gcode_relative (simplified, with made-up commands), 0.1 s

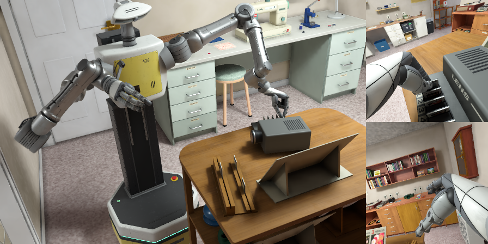R 572 -135 413, 63 63 -46, 78 -46 43, 104, tips 9 -10 133, 25 112 135, 7 113 135, -11 113 131. L 474 576 73, 41 -12 -91, -35 -94 -3, 0, tips 18 -44 134, 18 -59 135, 7 -49 68, -11 -46 60. Base. Camera 1604 -479 955, -78 36 -51, 46 88 -8

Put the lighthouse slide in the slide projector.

T2 G91 G1 X0.0 Y-0.1 Z-1.3
